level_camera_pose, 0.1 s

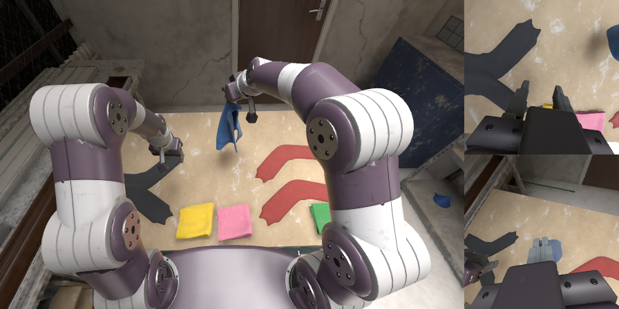R -7 406 560, -35 71 61, 87 0 50, 3. L -218 600 451, 1 97 24, 100 0 -4, 45. Base. Head 0 52. Camera 1600, 0 79 62, 100 0 0
R498602390465571561587500550003 L446650363501597524600500496045 B500500500 E500500

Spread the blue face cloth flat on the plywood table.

R498599392465571561586500550000 L453646362503595530600499494045
